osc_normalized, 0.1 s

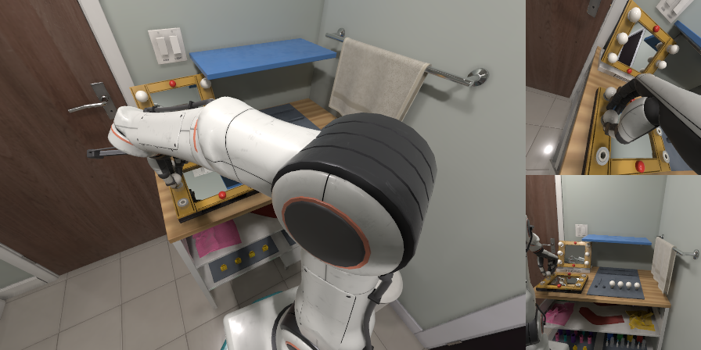R 570 238 89, -1 1 -100, 98 -18 -1, 29, tips 21 42 176, 34 91 177, 9 92 177, -15 61 80, -31 59 72. Base. Head -20 45. Camera 17 130 584, 67 -24 -71, -34 -94 0

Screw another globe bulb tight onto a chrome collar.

[0.000, -0.003, -0.001, 0.000, -0.005, -0.273, 0.80, 0.000, 0.000, 0.000, 0.000, 0.000, 0.000, 0.000, 0.000, 0.000, 0.000, 0.000, 0.000, 0.000, 0.000, 0.000, 0.000, 0.000, 0.000, 0.000, 0.000]
